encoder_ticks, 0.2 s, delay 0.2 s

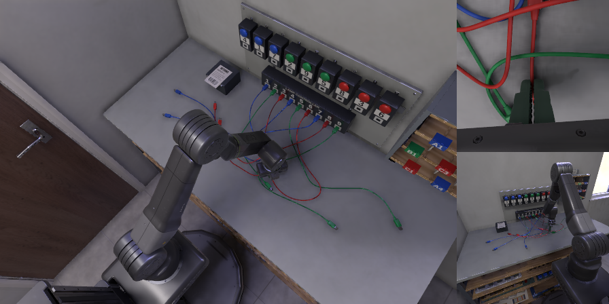R joints 4 55 85 7 38 115, 576 -87 13, 4 7 -100, 83 -56 0, 3. Torso joints 529. Base. Camera 229 -345 1145, 25 37 -90, 66 -74 -12
2096,2672,3014,2124,2481,3352,3,529,0,0,2048

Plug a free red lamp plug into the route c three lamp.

2134,2639,3019,2102,2500,3347,3,529,0,0,2048
